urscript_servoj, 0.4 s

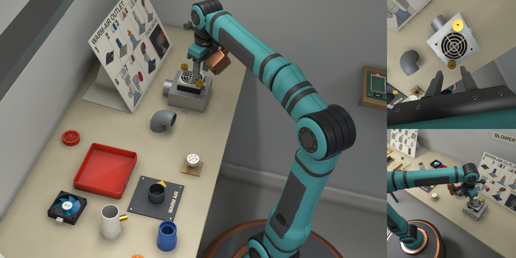R joints 44 -8 102 0 87 159, 433 -353 161, 0 0 -100, -39 -92 0, 42. Camera 187 1046 1326, 12 -69 -71, -96 -25 8
servoj([0.7598, -0.1411, 1.7731, 0.0023, 1.5108, 2.7796])
rq_move(159)

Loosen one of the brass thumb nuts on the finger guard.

servoj([0.7661, -0.1395, 1.7905, 0.0063, 1.4898, 2.8818])
